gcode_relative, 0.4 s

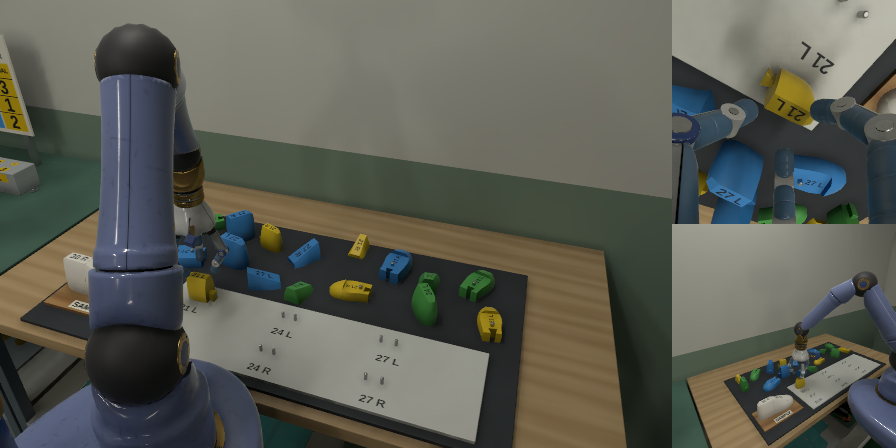R 454 196 97, 2 0 -100, -4 100 0, 48, tips 0 -32 147, 28 16 146, -27 16 147. Base. Camera -283 -368 731, 80 29 -52, 34 -94 0

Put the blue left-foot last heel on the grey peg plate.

G91 G1 X86.3 Y4.6 Z5.6 A-0.1 B0.5 C26.8 S59.5
M100 (thumb) 0.0 -1.0 0.0
M100 (index) 1.0 0.0 0.0
M100 (middle) -1.0 0.0 0.0
